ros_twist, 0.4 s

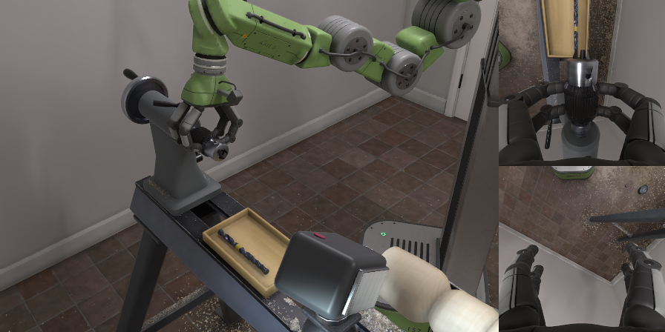R 645 78 1153, 0 0 -100, 0 100 0, 126, tips 18 -74 147, 18 74 147, -18 74 147, -18 -74 147. L 512 662 1113, 8 23 -97, 55 80 24, 38, tips 18 27 130, 18 -28 130, -18 -28 130, -18 26 130. Camera 169 1418 1649, 26 -77 -58, -96 -29 -4

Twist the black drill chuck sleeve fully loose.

right_twist: {linear: {x: 0.000, y: 0.000, z: 0.000}, angular: {x: 0.00, y: 0.00, z: 0.00}}
right_gripper: {position: 0.126}
right_thumb: {thumb_x: 0.000, thumb_y: 0.000, thumb_z: 0.000}
right_index: {index_x: 0.000, index_y: 0.000, index_z: 0.000}
right_middle: {middle_x: 0.000, middle_y: 0.000, middle_z: 0.000}
right_ring: {ring_x: 0.000, ring_y: 0.000, ring_z: 0.000}
left_twist: {linear: {x: 0.000, y: -0.001, z: 0.000}, angular: {x: 0.00, y: 0.00, z: 0.00}}
left_gripper: {position: 0.041}
left_thumb: {thumb_x: 0.000, thumb_y: 0.042, thumb_z: 0.017}
left_index: {index_x: 0.000, index_y: -0.063, index_z: 0.031}
left_middle: {middle_x: 0.000, middle_y: -0.060, middle_z: 0.030}
left_ring: {ring_x: 0.000, ring_y: 0.058, ring_z: 0.026}
